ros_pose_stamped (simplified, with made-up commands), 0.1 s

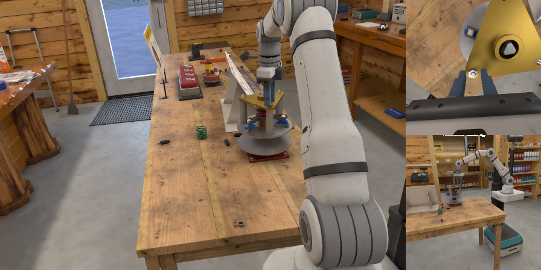R -35 -600 238, 0 -1 -100, -63 -77 1, 28. Base. Camera 314 368 638, -11 -89 -45, -98 16 -9
pose: {position: {x: -0.0350, y: -0.5997, z: 0.2378}, orientation: {x: 0.942, y: -0.336, z: 0.000, w: 0.003}}
gripper: {position: 0.0283}
base: {forward: 0.0000, left: 0.0000, turn_left: 0.000}

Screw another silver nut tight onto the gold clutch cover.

pose: {position: {x: -0.0354, y: -0.6003, z: 0.2646}, orientation: {x: 0.950, y: -0.311, z: 0.003, w: 0.037}}
